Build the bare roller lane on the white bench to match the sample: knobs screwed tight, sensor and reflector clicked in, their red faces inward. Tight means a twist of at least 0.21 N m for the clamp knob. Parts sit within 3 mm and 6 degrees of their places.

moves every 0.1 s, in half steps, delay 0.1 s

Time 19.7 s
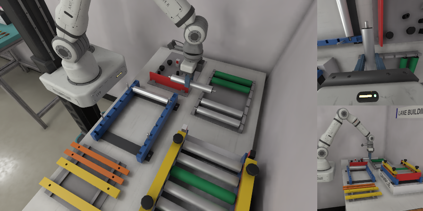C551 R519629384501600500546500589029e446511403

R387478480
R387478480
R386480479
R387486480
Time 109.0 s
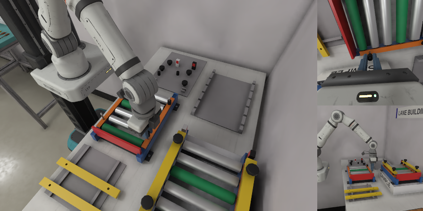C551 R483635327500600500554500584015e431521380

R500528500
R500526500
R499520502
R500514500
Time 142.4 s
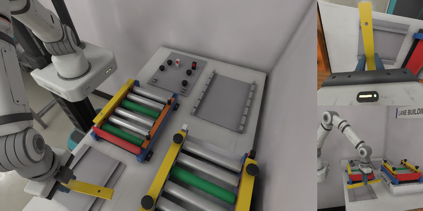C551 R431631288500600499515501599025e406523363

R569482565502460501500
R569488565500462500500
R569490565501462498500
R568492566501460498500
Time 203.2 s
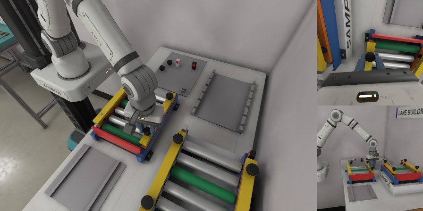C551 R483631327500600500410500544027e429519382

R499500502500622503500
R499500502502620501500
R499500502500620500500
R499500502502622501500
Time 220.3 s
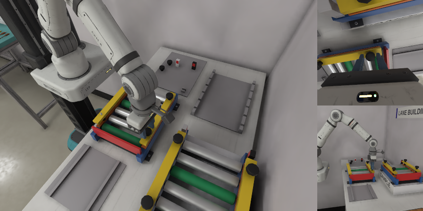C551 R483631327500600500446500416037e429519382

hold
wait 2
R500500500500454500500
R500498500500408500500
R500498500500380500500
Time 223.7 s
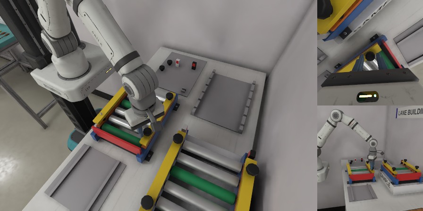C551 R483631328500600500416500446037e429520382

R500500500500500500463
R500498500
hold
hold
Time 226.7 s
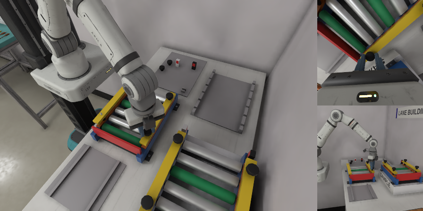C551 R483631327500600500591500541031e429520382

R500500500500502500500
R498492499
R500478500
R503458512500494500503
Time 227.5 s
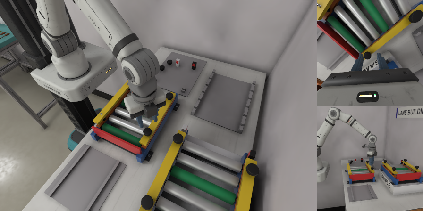C551 R485620336500600500586500551041e425513391

R521512614500464500500
R520518616502464501500
R521518614502464501500
R521518614503464500500
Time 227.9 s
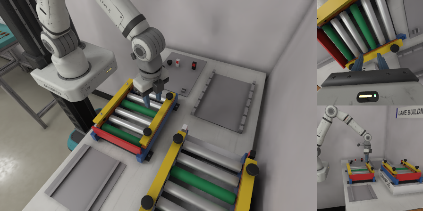C551 R489622356500600499573501569041e425511399

R521518614501464498500
R521518614501462498500
R523518615500462500500
R523518615500464500500
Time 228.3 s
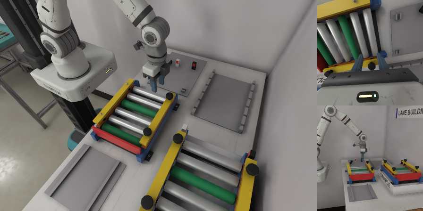C551 R494626382500600500550500587041e427509410

R521518614502464501500
R521518614503464500500
R521518614503464500500
R521520614501464498500
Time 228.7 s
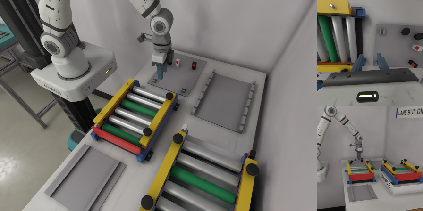C551 R498630405500600500527500596041e430510418

R521518614500464500500
R521518614500464500500
R523518615503464500500
R523522613503464500500
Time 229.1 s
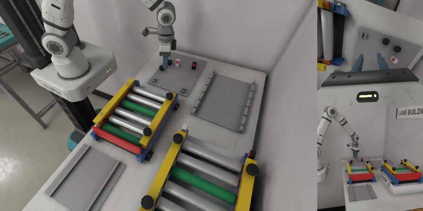C551 R502633425500600499505501600041e434511425

R522528610503464500500
R518534592500468500500
R513536565500476500500
R508530536501486498500
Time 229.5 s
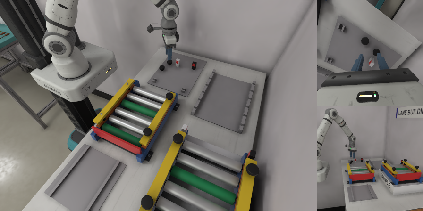C551 R506640448500600499479501598041e442517436

R502516514503494500500
R500504503
hold
hold
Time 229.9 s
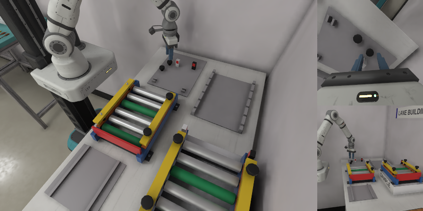C551 R507643451500600500475500597041e443518437

R501524498
R501544498
R501548498
R500532500
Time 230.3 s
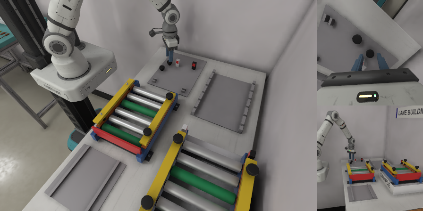C551 R507648451500600500475500597041e447521438

R500518500
R500514500
hold
hold
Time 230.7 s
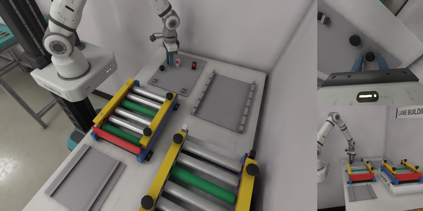C551 R507652451500600500475500597041e449522438

hold
R500500500500500500460
hold
hold
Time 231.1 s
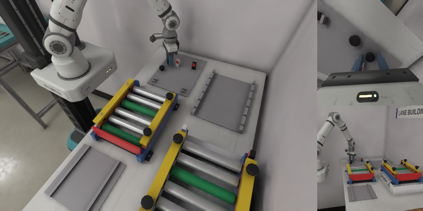C551 R507653451500600500475500597041e449522438

hold
hold
hold
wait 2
R500472500
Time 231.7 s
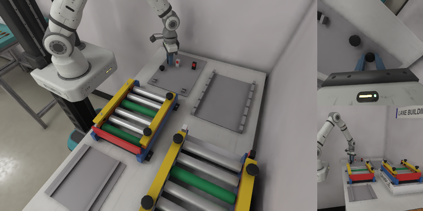C551 R507653451500600500475500597028e449522438

R497446498500498500500
R483430480500486500500
R464434458500474500500
R448446436500464500500
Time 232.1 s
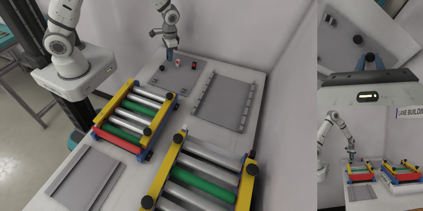C551 R506644450500600500471500596027e444518436

R437458424500460500500
R430470417499458502500
R430474414499458502500
R430476414499458502500
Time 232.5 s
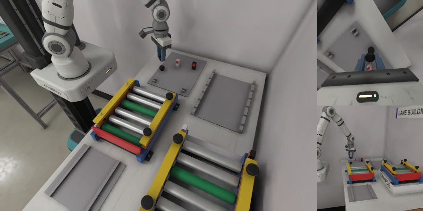C551 R493635433500600501444500583027e427508427

R430476414500458500500
R430478414500458500500
R428478413497458500500
R430478414497458500500
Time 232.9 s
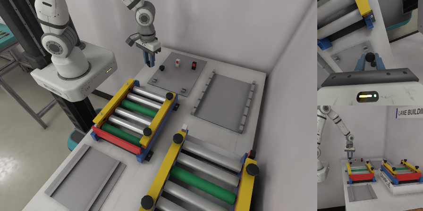C551 R479630416500600501423500564027e413503421

R428478416499458502500
R430482414499458502500
R433490416499460502500
R447504434500466500500
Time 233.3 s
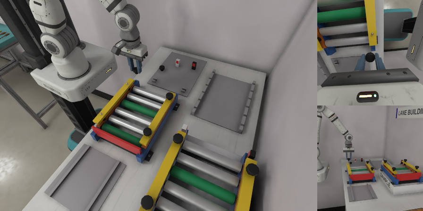C551 R465626399500600500408500539027e402501419

R464516455500476500500
R483516477497486500500
hold
hold
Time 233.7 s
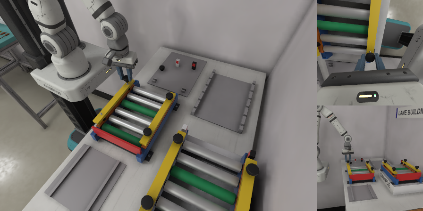C551 R458628391500600500403500525027e401501418

hold
hold
R501502498
R501506498
R500512500
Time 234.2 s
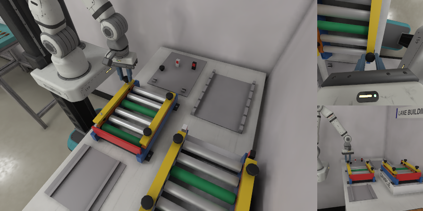C551 R458629391500600500403500525027e402501417

R500516500
R499512502
hold
R500502500
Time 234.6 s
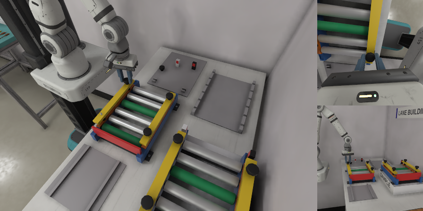C551 R458631391500600500403500525027e404501417

hold
hold
R500502500500544500500
R500502500500586500500
R500502500500612500500
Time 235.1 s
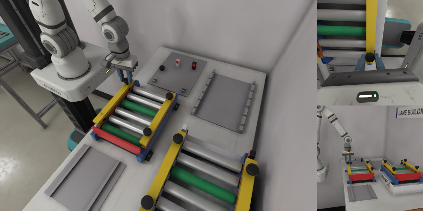C551 R458631391500600500413500550027e404501416

R500502500500614500500
R501502498500614500500
R501502498500614500500
R501502498500614500500
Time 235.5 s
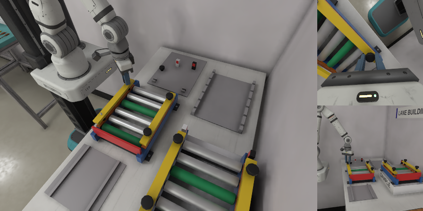C551 R458631391500600500473500596027e404501416

R501502498499614502500
R501502498499614502500
R502502497499616502500
R502502497498616499500
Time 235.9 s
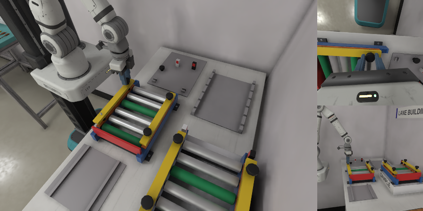C551 R458631391500600501548500587027e404501416

R502502497497614500500
R501502496497614500500
R501502496497614500500
R501502496499614502500
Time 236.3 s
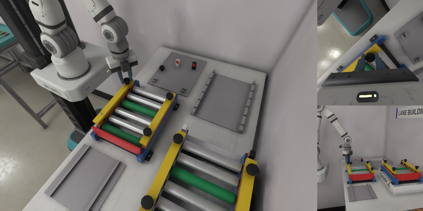C551 R458631391500600501596499528027e404501416

R501502496499614502500
R499502494499614502500
R499502494498614503500
R498500496498614503500
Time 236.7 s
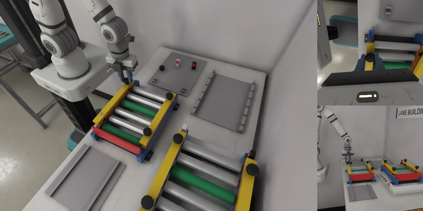C551 R458631391501600501588499453027e404501416

R498500496499616502500
R498500496500616503500
R498500496500614503500
R498500496500614503500
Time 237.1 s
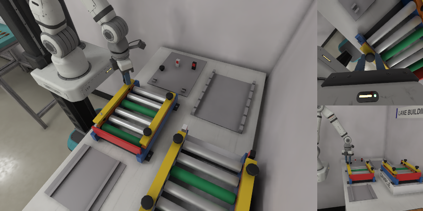C551 R459631391501600500529500404027e404501417

R497500498500606503510
R498500499500570503500
R497500500502532501500
hold
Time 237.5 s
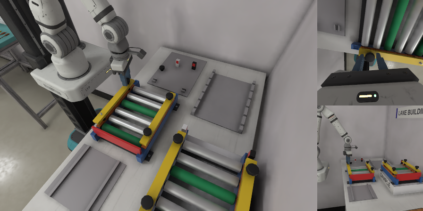C551 R458631391500600500480500402037e404501416

hold
hold
hold
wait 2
R500500500500452500500
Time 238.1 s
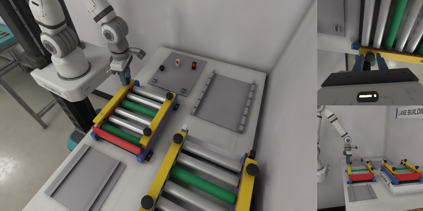C551 R458631391500600501478501402037e404501416

R500500500500406500500
R500500500500380500500
R500500500500380500500
R500500500500380500500
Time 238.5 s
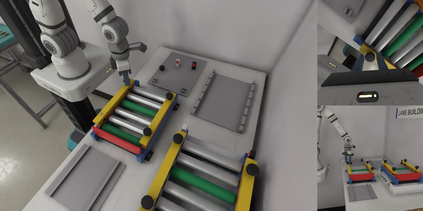C551 R458631391500600500548500412037e404501416

R500500500501380498500
R500500500501380498500
R500500500500380500500
R500500500500378500500
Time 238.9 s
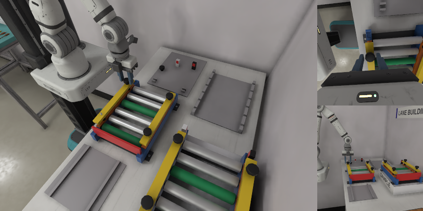C551 R458631391500600500594500466037e404501416

R500500500500378500500
R500500500500380500500
R500498500500380500500
R500498500502380501500
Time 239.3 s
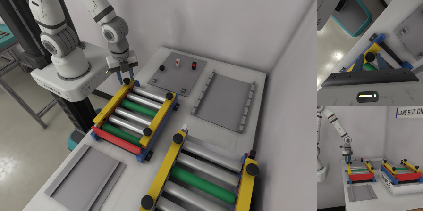C551 R458631391500600500583500556037e404501417

R500500500502380501500
R500500500500380500500
R500500500501378498500
R500500500501378498500
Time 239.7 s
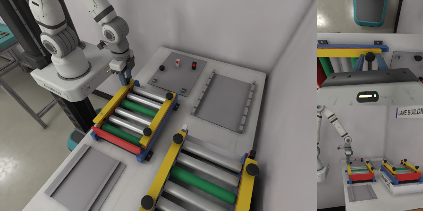C551 R458631391500600500515500599037e404501416

R500500500500380500500
R500500500500380500500
R500500500500378500500
R498500499500378500500
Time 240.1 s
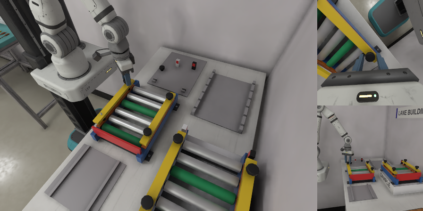C551 R458631391500600500445500583037e404501416

R500500500500380500500
R500498500500380500500
R500500500501380498500
R500500500501378498500
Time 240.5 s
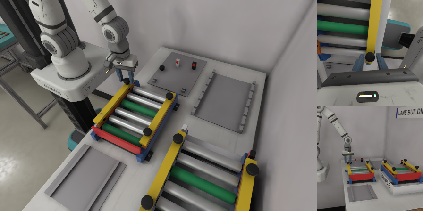C551 R458631391500600500400500505037e404501416

R500500500500380500500
R500498500500380500500
R500500500500386500500
R500500500501424498500
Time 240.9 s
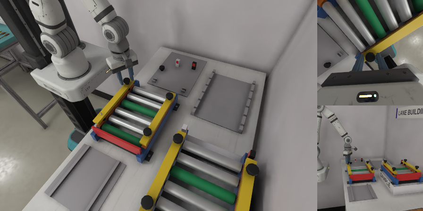C551 R458631391500600500422500437037e404501416

hold
R500500500500496500500
R500500500500500500462
hold
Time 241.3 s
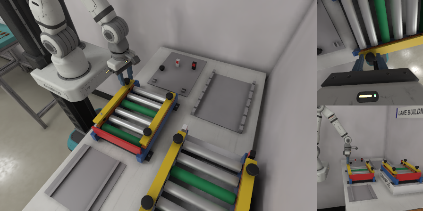C551 R458631391500600500439500421037e404501416

hold
hold
hold
hold
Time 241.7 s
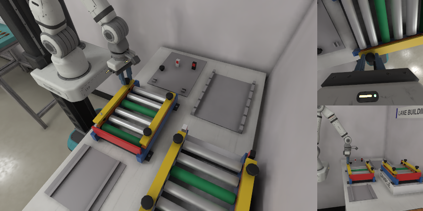C551 R458631391500600500439500421028e404501416

R500500500500508500500
R500500500500548500500
R500500500499590502500
R500498500499614502500
R500498500499620502500
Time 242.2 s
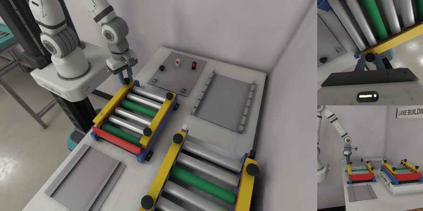C551 R458631391500600500413500451028e404501416

R500498500499622502500
R500498500499622502500
R500498500499620502500
R500498500499620502500
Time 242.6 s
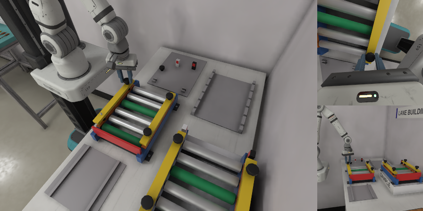C551 R458631391501600500405501532028e404501417

R500498500502622501500
R500498500502622501500
R502498501502622501500
R502498501502620501500
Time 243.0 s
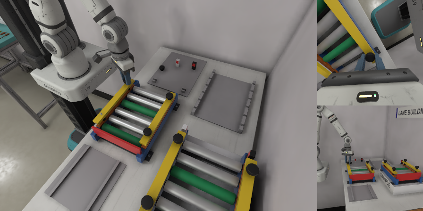C551 R458631391500600500460500592028e404501417

R500498500500622500500
R500498500500622500500
R501498498500622500500
R501498498500620500500
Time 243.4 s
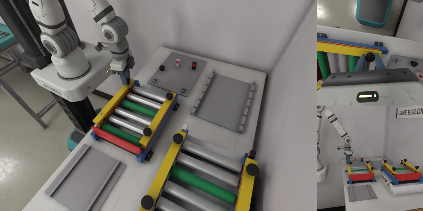C551 R458631391500600500541500591028e404501416

R501498498500620500500
R501498498500622500500
R501498498500622500500
R501498498500622500500
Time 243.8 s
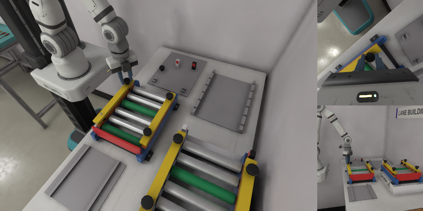C551 R458631391500600500591500540028e404501416

R501498498500620500500
R501498498499620502500
R500498497499622502500
R498498499500622500500
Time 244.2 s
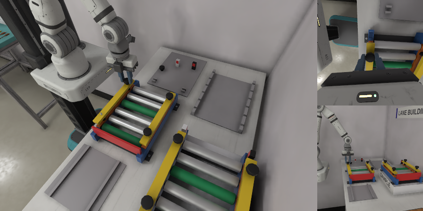C551 R458631391500600500587500450028e404501416

R498498499500622500500
R498498499499620502500
R498498499499620502500
R498498499500614500510
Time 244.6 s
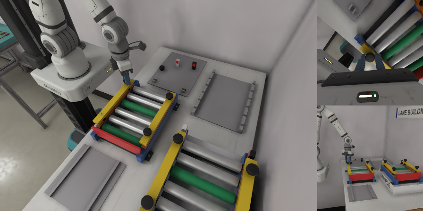C551 R458631391500600500521500402028e404501416

R498498499500576500500
hold
hold
R502500501500500500500
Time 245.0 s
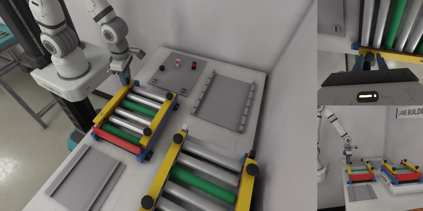C551 R458631391500600500477500403038e404501416

hold
hold
hold
R498498499500454500500
R498498499500406500500
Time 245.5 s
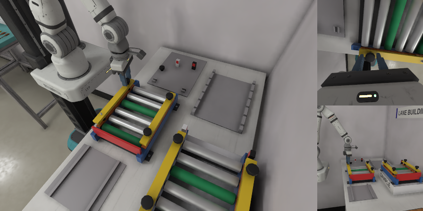C551 R458631391500600500486500401038e404501416

R500500500500380500500
R500500500500380500500
R500500500500380500500
R500500500500378500500
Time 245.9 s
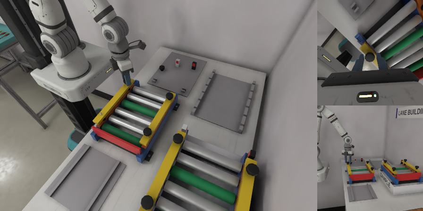C551 R458631391500600500564500423038e404501416

R499500502500378500500
R500500500502378501500
R500498500502380501500
R500500500500380500500
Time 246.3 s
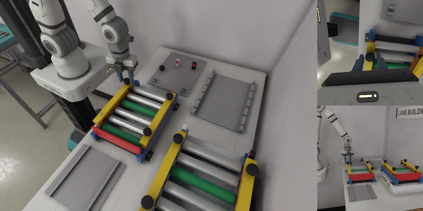C551 R458631391500600500600500496038e404501416

R500500500501378498500
R500500500501378498500
R500500500500380500500
R500500500500380500500
